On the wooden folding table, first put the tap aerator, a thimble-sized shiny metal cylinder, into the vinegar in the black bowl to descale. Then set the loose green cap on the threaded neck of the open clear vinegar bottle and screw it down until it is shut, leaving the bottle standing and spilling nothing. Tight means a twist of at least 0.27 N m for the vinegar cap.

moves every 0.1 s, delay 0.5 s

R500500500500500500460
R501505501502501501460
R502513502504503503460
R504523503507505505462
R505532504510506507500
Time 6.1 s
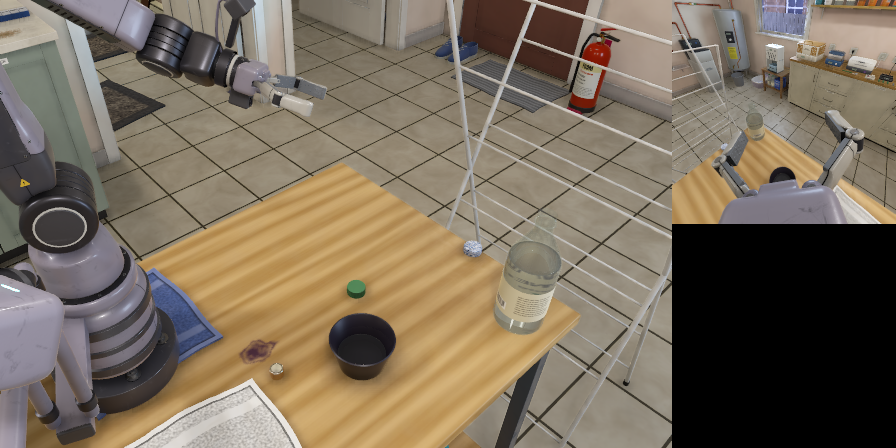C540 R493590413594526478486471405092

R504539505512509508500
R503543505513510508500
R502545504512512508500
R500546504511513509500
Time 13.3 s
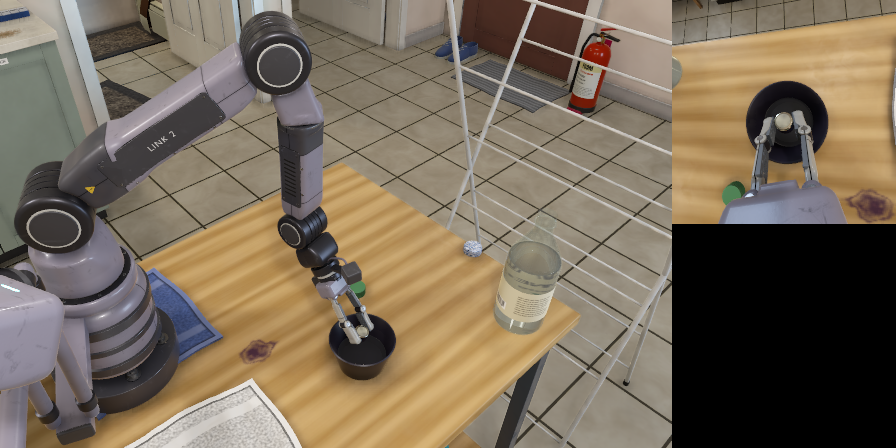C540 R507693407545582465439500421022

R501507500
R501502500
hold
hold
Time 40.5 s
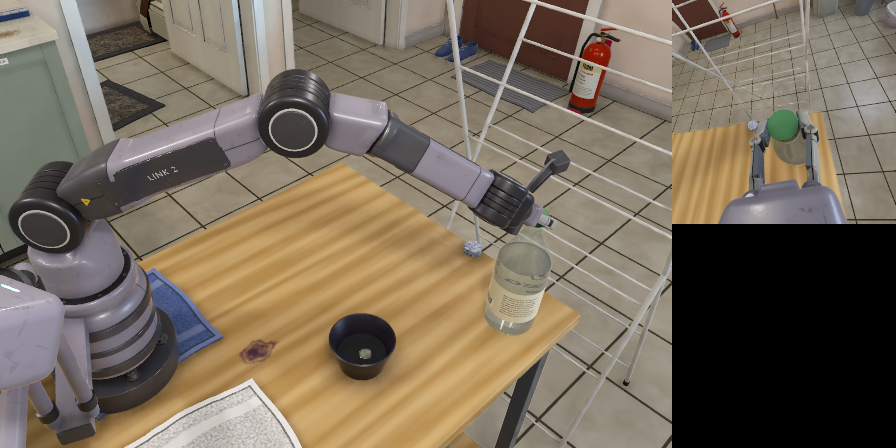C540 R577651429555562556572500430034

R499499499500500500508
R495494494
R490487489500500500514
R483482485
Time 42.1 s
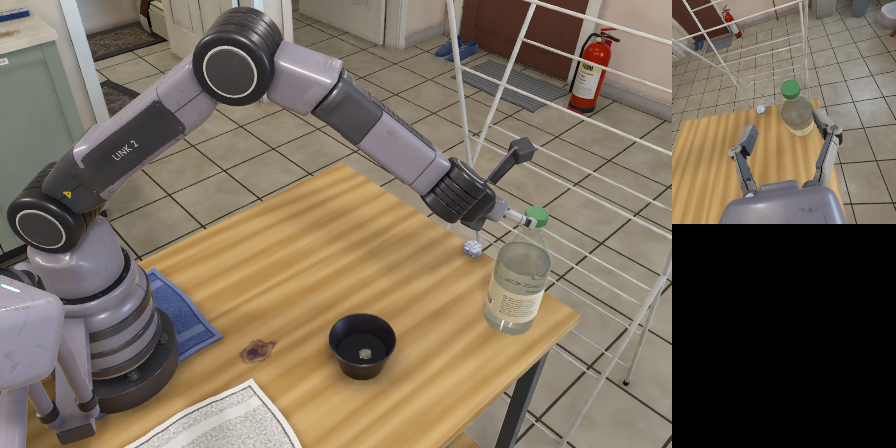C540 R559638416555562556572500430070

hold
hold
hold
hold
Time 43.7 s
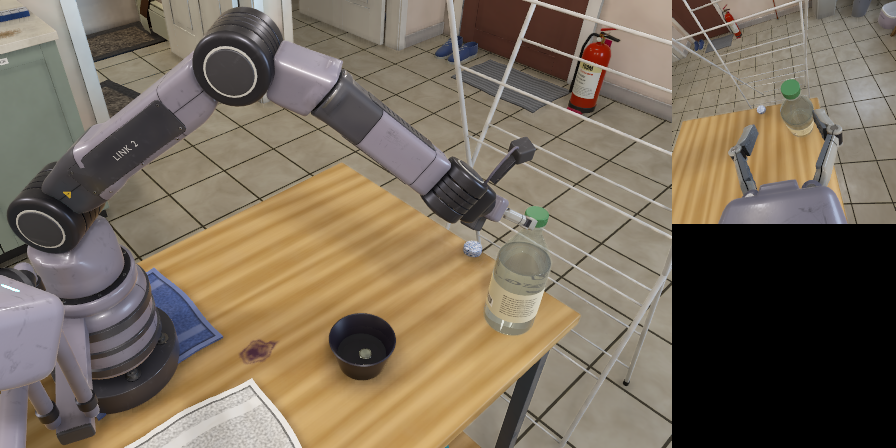C540 R559638416555562556572500430070

done
